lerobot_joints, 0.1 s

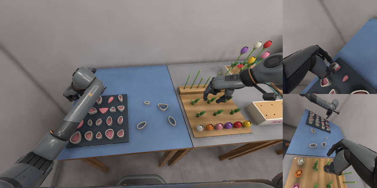R joints 95 111 -124 111 -39 44 100, 436 -322 174, -1 0 -100, 45 89 0, 19, tips 16 22 124, 26 71 125, 6 44 75, -13 40 67. L joints 17 26 -23 99 -6 -112 98, 537 324 57, -1 0 -100, -17 -99 0, 6, tips 17 -31 124, 25 -61 124, 6 -45 65, -13 -42 58. Torso joints 670. Base. Head -2 52. Camera 125 -2 618, 61 -2 -79, -3 -100 0
{"right_j1.pos": 95.5, "right_j2.pos": 110.6, "right_j3.pos": -124.2, "right_j4.pos": 110.9, "right_j5.pos": -38.5, "right_j6.pos": 43.7, "right_j7.pos": 99.8, "right_grip.pos": 20, "right_thumb_x.pos": 16.2, "right_thumb_y.pos": 21.6, "right_thumb_z.pos": 123.8, "right_index_x.pos": 25.7, "right_index_y.pos": 70.8, "right_index_z.pos": 125.3, "right_middle_x.pos": 5.6, "right_middle_y.pos": 43.7, "right_middle_z.pos": 74.6, "right_ring_x.pos": -13.1, "right_ring_y.pos": 40.2, "right_ring_z.pos": 66.6, "left_j1.pos": 16.8, "left_j2.pos": 26.0, "left_j3.pos": -22.8, "left_j4.pos": 98.6, "left_j5.pos": -6.0, "left_j6.pos": -112.2, "left_j7.pos": 98.5, "left_grip.pos": 6, "left_thumb_x.pos": 17.3, "left_thumb_y.pos": -30.9, "left_thumb_z.pos": 123.7, "left_index_x.pos": 24.8, "left_index_y.pos": -61.1, "left_index_z.pos": 124.4, "left_middle_x.pos": 5.6, "left_middle_y.pos": -44.9, "left_middle_z.pos": 64.9, "left_ring_x.pos": -13.5, "left_ring_y.pos": -42.2, "left_ring_z.pos": 57.7, "t1.pos": 669.9, "forward.pos": 0.0, "left.pos": 0.0, "turn_left.pos": 0.0, "pan.pos": -1.7, "tilt.pos": 52.1}

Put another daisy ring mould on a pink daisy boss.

{"right_j1.pos": 95.5, "right_j2.pos": 110.6, "right_j3.pos": -124.2, "right_j4.pos": 110.9, "right_j5.pos": -38.6, "right_j6.pos": 43.7, "right_j7.pos": 99.8, "right_grip.pos": 20, "right_thumb_x.pos": 16.3, "right_thumb_y.pos": 21.2, "right_thumb_z.pos": 123.8, "right_index_x.pos": 25.2, "right_index_y.pos": 70.9, "right_index_z.pos": 125.3, "right_middle_x.pos": 5.6, "right_middle_y.pos": 43.8, "right_middle_z.pos": 73.9, "right_ring_x.pos": -13.2, "right_ring_y.pos": 40.4, "right_ring_z.pos": 66.4, "left_j1.pos": 16.8, "left_j2.pos": 25.8, "left_j3.pos": -22.8, "left_j4.pos": 98.4, "left_j5.pos": -6.1, "left_j6.pos": -112.3, "left_j7.pos": 98.8, "left_grip.pos": 0, "left_thumb_x.pos": 18.5, "left_thumb_y.pos": -36.9, "left_thumb_z.pos": 122.2, "left_index_x.pos": 23.8, "left_index_y.pos": -55.2, "left_index_z.pos": 122.6, "left_middle_x.pos": 5.6, "left_middle_y.pos": -44.9, "left_middle_z.pos": 64.8, "left_ring_x.pos": -13.4, "left_ring_y.pos": -42.2, "left_ring_z.pos": 57.6, "t1.pos": 669.9, "forward.pos": 0.0, "left.pos": 0.0, "turn_left.pos": 0.0, "pan.pos": -1.9, "tilt.pos": 52.0}
